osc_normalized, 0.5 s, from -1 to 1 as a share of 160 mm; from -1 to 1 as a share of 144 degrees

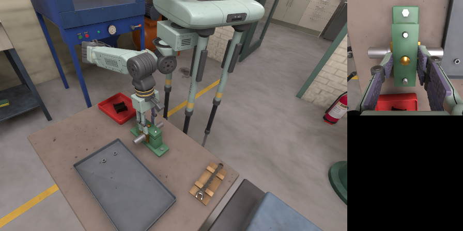R 486 356 96, -3 10 -99, 96 28 0, 40. Base. Camera 687 808 620, -42 -60 -69, -86 50 8

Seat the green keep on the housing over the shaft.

[-0.004, -0.001, -0.022, 0.001, 0.001, 0.000, 0.07, 0.000, 0.000, 0.000]
